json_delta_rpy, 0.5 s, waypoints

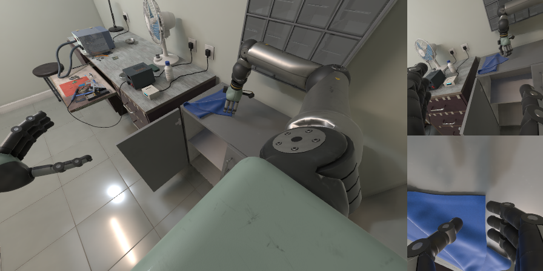R 467 -602 858, 16 -6 -99, -57 81 -14, 34, tips 0 -27 145, 23 25 147, 0 25 147, -23 25 146. L 528 50 1088, 22 -97 -8, -89 -16 -43, 126, tips 0 76 145, 23 -74 147, 0 -74 147, -23 -74 147. Camera 109 -54 1391, 45 -44 -78, -69 -72 0

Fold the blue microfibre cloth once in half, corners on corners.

{"right": {"position": {"x": -2.7, "y": 1.5, "z": -40.5}, "rotation": {"roll": 0.4, "pitch": 3.6, "yaw": -2.0}, "thumb": {"thumb_x": 0.0, "thumb_y": 0.6, "thumb_z": -0.1}, "index": {"index_x": 0.0, "index_y": 0.1, "index_z": -0.1}, "middle": {"middle_x": 0.0, "middle_y": -0.2, "middle_z": 0.1}, "ring": {"ring_x": 0.0, "ring_y": 0.1, "ring_z": -0.1}}, "left": {"position": {"x": -0.1, "y": 0.5, "z": 0.0}, "rotation": {"roll": -0.1, "pitch": 0.0, "yaw": 0.0}}}
